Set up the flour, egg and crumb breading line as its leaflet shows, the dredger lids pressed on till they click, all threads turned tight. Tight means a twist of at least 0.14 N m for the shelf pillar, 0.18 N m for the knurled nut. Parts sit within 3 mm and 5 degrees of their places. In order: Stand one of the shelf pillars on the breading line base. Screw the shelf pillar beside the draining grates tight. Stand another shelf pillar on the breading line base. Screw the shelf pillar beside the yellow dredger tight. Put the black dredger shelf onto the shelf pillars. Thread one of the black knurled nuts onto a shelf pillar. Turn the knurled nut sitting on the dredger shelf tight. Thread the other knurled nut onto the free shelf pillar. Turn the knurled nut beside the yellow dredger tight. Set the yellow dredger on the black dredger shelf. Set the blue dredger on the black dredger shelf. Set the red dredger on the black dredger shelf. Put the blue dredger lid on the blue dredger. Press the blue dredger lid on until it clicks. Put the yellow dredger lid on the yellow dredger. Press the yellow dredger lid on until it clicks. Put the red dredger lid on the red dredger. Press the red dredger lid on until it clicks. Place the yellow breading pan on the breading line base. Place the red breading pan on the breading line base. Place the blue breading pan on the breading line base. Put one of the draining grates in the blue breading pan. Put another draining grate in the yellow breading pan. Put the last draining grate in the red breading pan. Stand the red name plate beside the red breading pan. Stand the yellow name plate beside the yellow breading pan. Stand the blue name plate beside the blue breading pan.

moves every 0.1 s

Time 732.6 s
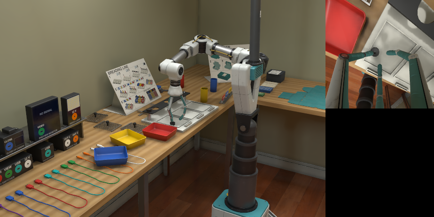C520 R517718800500600500551500586048t500470699i527515699m473516700e559624875

R487505480500508500500
R487507480500507500500
R491511486500505500500
R495513492
R499511496
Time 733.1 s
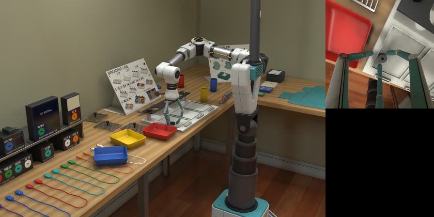C520 R512722794500600500558500581048t500470699i527515699m473516700e554627869

hold
hold
hold
R500499499t500502500i498499500m503498500
Rt500504500i496498500m505497500
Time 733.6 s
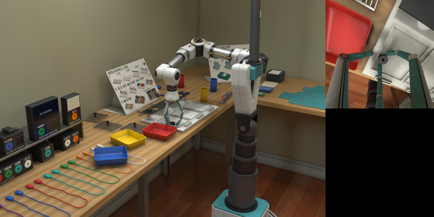C520 R512723794500600500558500581045t500471699i526515699m475515700e554628869

Ri496498500
Rt500504500i496498500m505497500
Rt500504500i496498500m503498500
Rt500507499i491494498m510494497
Rt500515495i479488492m522488491
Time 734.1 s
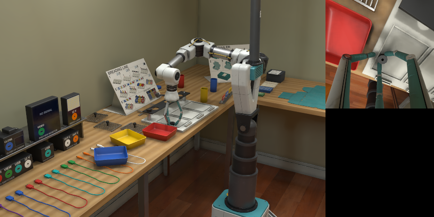C520 R512723794500600500558500581031t500480698i521510699m480510699e554628869

Rt500519493i472485489m528485488
Rt500494502i499502501m500502501
Rt500487505i499504502m500505502
Rt500486506i498505502m500506502
Rt500496501i497503500m501504500
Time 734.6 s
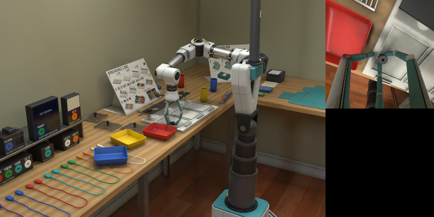C520 R512723794500600500558500581037t500475701i521512701m479512700e554628869

Rt500501500
Ri497500499m502501499
Ri497499499m503500499
Rt500501499m504499499
R500499499i497499499
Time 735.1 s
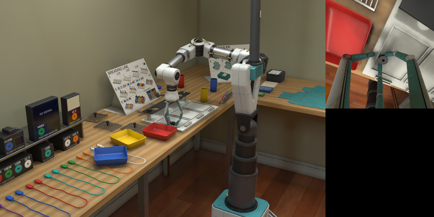C520 R512723794500600500558500581036t500477700i520513700m478514700e554628869

R501493500498500502500i497499499m505498499
R501488501495500504500i496498499
R503487503489500507500m505497499
R504491505484499510500m505498499
R505495506480499513500m506498499
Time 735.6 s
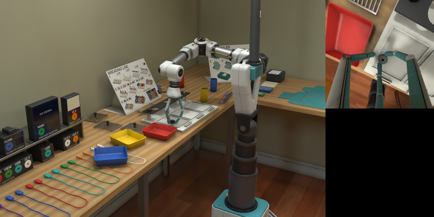C520 R512720794491599487557516580034t500478699i521512700m479512700e560628877

R505496507478498514500
R506498507477498515500i495498499
R505498507477498515500i494498498e555535549
R505500507477499515500e557538543
R505500506477499515500
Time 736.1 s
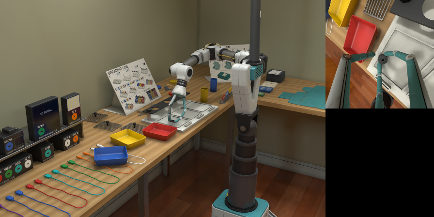C520 R513718795474587458549549572033t500478699i521511700m480511700e580641898

R505501505477499515500i494499498m506499498
R505501506477499516500
R504502506477499516500m507499498
R504502506477499516500i493499499
R504503505477499516500
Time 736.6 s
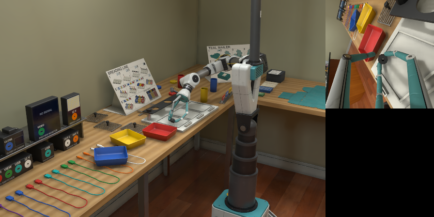C520 R514717796459561432534579551033t500478699i521511699m480511699e605662908

R504504506478499516500
R503505505479500515500i492499499
R502505505481500514500m507500499
R502504503484500512500
R502502502488500509500i492498498m508500498
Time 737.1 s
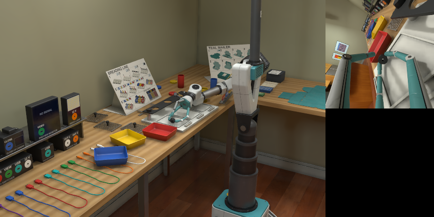C520 R514717798450528418515596524033t500478699i520512700m479511700e627690902

Rm508499498
R500500499497501503500
Rm508499498
hold
Ri491498497m509499498
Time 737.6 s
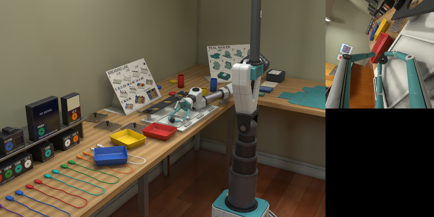C520 R514717798448522417511597519033t500478699i520512700m480511700e631696898

R501499498
hold
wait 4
R500501499m510499498
hold
R500502499i491498498
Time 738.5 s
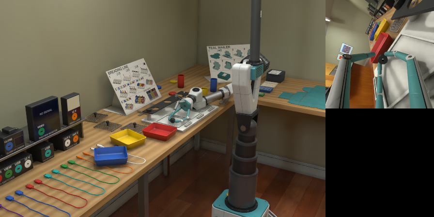C520 R514717798448522417511597519033t500478699i520512699m480511700e631696898

R500503498
R500504498i490497498
R501505498
R501506498
R501507498
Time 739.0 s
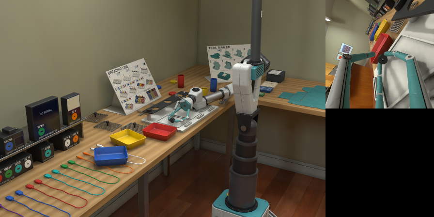C520 R514717799448522417510598520033t500478699i520511700m480511700e631697898

R501508498m511499498
R501509497
R502510497m511499497
R502510497i489498498
hold
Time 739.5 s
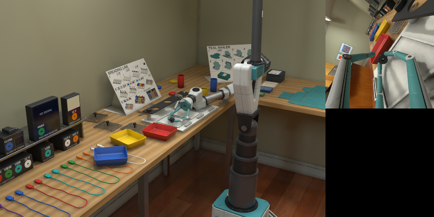C520 R514717799448522418509598520033t500478699i520511700m480511700e631697897

hold
hold
R502504496501499496500i488498497
R502499496503499495500
R501497496505500494500
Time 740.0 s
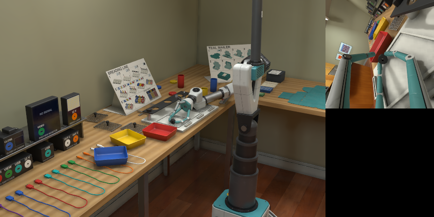C520 R515718798449524417512597521033t500478699i520511700m480511699e630696898

R498492499507500496500m511499497
R500498497506500497500i488498496
R501500498504500498500
hold
R501500499501500499500
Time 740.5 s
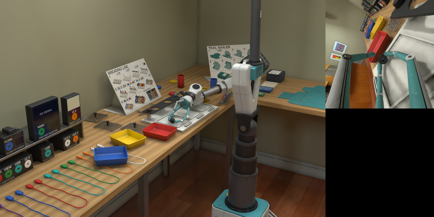C520 R514718798450532420516595527033t500478699i520511699m480511699e626689902

Ri488498497
hold
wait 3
Ri487498497
Rm512498497
hold
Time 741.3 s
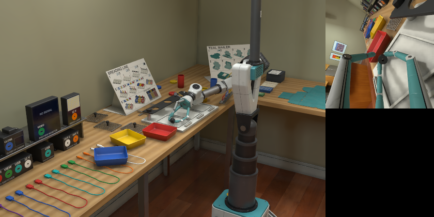C520 R514718798450532420517595528033t500478699i520511699m480511699e626688903

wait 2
R500501498
hold
R500502498
hold
R501502499m513498497
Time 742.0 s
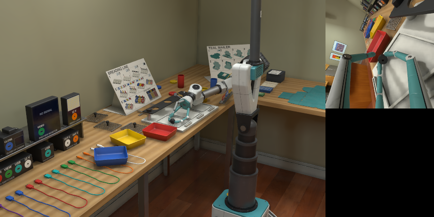C520 R514718798450532420517595528033t500478699i520511699m480511699e626689902

hold
R500502499
hold
Rm513499497
hold
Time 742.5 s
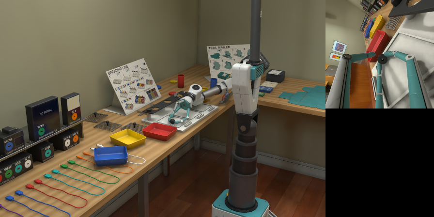C520 R514719798450532420517595527032t500478699i520511699m480510699e626689902

hold
Rt500494500i493502498m508504498
Rt500488500i499506498m501508498
Ri501507498m499509498
Ri503507500m498508499
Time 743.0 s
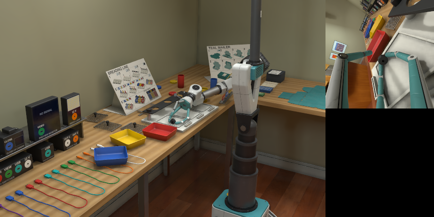C520 R514719798450532420517595528046t500466699i520517698m479518698e626689902

Ri505505501m497504500
R501499498i507501501m494501501
R501498498503500499500i507499501m493501501
R501496498506500496500m493500501e487476512
R500494497511500493500m494500501
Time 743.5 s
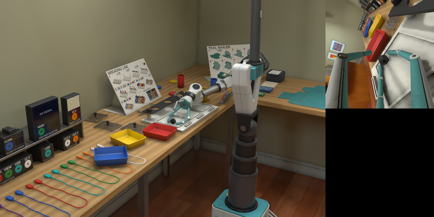C520 R514719798451536421519593531055t500466699i529517699m472519699e625687903

R499492497516500490500m495499501
R499491497520500488500
R499490497523499486500m501499500
R499491497524500484500
R499492497525500484500
